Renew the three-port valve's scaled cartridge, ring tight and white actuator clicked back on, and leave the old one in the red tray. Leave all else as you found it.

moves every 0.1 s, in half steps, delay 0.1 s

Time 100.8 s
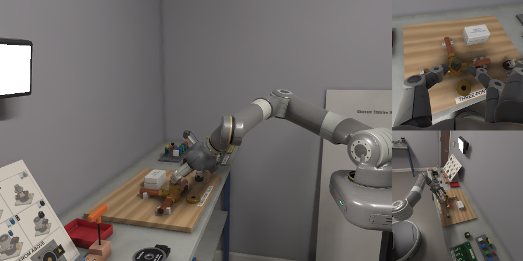C512 R487597524441567544556495583040t500468676i530625657m500531678r470621661e587541572

R486512509505500508500m500496500
R489510505504500507500t500504500m500496500
R492508505503500505500t500504500m500496500
R493506504t500504500m500496500
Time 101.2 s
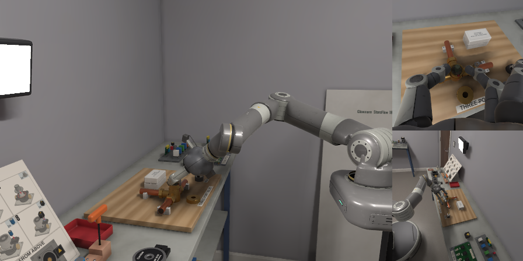C512 R484600525437562547556495583030t500473676i530625657m500526678r470621661e586543571

R495504503501500502500t500504500m500496500e500512504
Rt500504500m500496500
Rt500504500m500496500
Rt500504500m500496500
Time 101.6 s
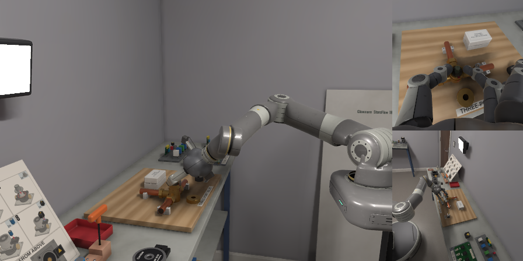C512 R483600526437562547556495583021t500477676i530625657m500522678r470621661e586544572

Rt500504500m500496500
Rt500504500m500496500
Rt500504500m500496500
Rt500504500m500496500
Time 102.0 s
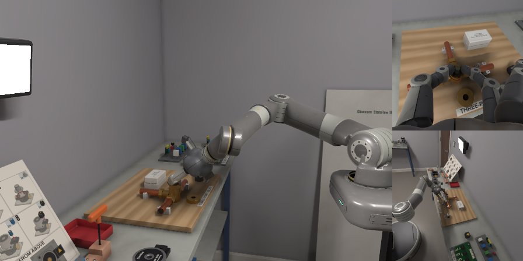C512 R483600526437562547556495583014t500481675i530625657m500518678r470621661e586544572

Rt500501500m500496500
Rt500499500m500496500
Rt500505498i500499501m500492497r500503497
Rt500517493i500496503m500476489r500500499
R500494500t500527487i500493506m500463478r500497503
R500484500t500529485i500492507m500460475r500494505
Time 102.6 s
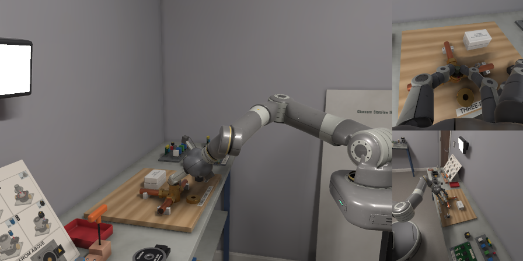C512 R483600526437562547556495583008t500483675i530624658m500514677r470619662e586544572

R500478500t500529485i500492506m500460475r500494504
R502474499501500502500i500492506r500493505
R502474499i500492506
R502468499i500492505m500459475r500493504e503494501
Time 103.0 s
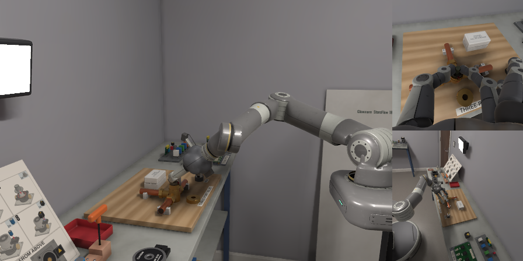C512 R483597526437562547556495583006t500485675i530614666m500513677r470612668e586542571

R502460499i500492505e506488501
R502456499i500496502r500495503
R502456499i500495503r500494503
R502466499
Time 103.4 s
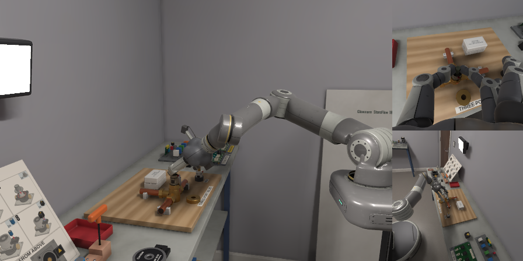C512 R483590526437562547556495583006t500485675i530605672m500513677r470605672e587539571

R502484499i500495503
Ri500497501r500495502
hold
Ri500499500r500495502
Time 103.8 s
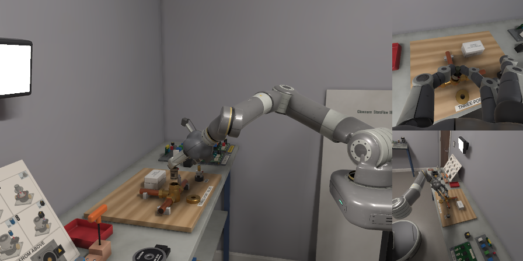C512 R483585526437561547556495583006t500485675i530600674m500513677r470599675e588535570

Ri500497501
Ri500496502
R499500498500498500500
R487498491500494500500e495518503
R474494481500488500500
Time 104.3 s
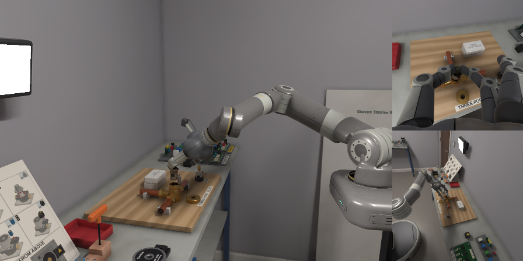C512 R483585525436561546555495583006t500485675i530596676m500513677r470595676e588535571

R454496468502478499500
R439496456502472499500e472542494
R429498448502468499500e467546490
R424502444503466501500e463544483
